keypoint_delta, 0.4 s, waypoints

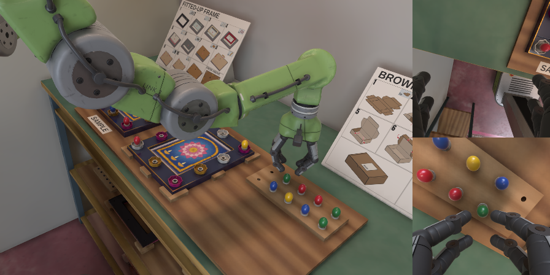R 237 512 651, 0 100 0, -96 0 29, 23, tips 19 -20 146, 18 20 146, -18 20 146, -18 -20 147. L -475 416 1041, 0 100 0, 80 0 -60, 126, tips 18 74 147, 18 -74 147, -18 -74 147, -18 74 147. Base. Camera 584, 3 56 83, 100 -5 0

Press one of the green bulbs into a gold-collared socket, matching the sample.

R501522502501500495495500505t500500500i500500500m500499500r500500500 L500500500500500500500500500 B500500500
